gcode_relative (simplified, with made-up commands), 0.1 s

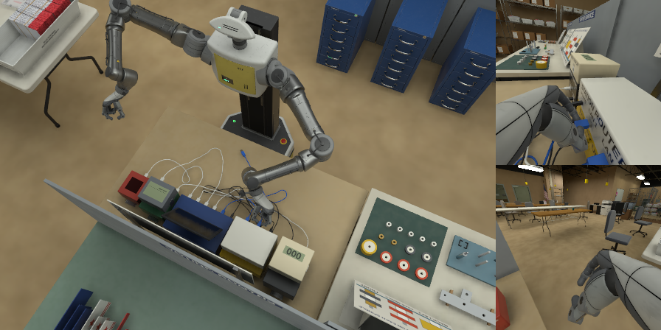R 554 -462 223, 46 26 -85, 50 -87 0, 10, tips 17 32 122, 18 70 123, 7 47 80, -11 43 71. L 693 406 112, 64 0 -77, 4 -100 3, 1, tips 18 -40 122, 19 -64 123, 7 -49 67, -11 -47 60. Base. Camera 1135 671 1838, -36 -23 -90, -45 89 -5

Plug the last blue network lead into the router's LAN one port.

T1 G91 G1 X-0.4 Y-0.2 Z0.1 A0.0 B0.0 C0.0 S9.8
T2 G91 G1 X4.2 Y-0.1 Z0.2 A0.0 B0.0 C0.0 S0.0
